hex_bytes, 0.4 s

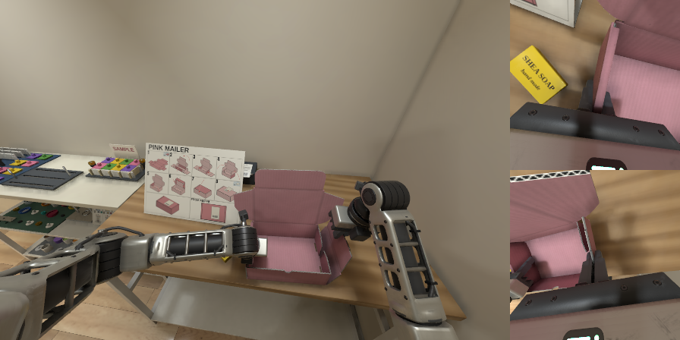R 245 438 301, -6 97 25, 99 8 -8, 2. L -15 554 321, 4 90 43, 100 -1 -8, 9. Base. Camera 573, 0 57 82, 100 0 0

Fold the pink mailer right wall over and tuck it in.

80C7227F07E77FD80CFFF800800800800800800FFF800800800
